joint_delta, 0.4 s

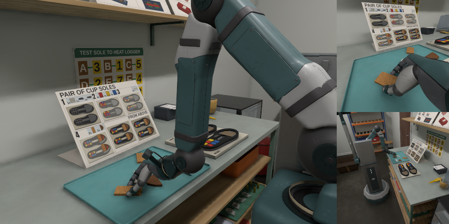R joints 92 37 140 -52 58, 76 -479 18, 49 -49 -72, -71 -71 0, 24, tips 16 19 125, 15 70 125, 6 44 66. Torso joints 630. Base. Camera 524 20 422, -76 -60 -25, -62 78 0

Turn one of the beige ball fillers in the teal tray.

R502511502477513486t498505499i501496499m500499502 B500500500
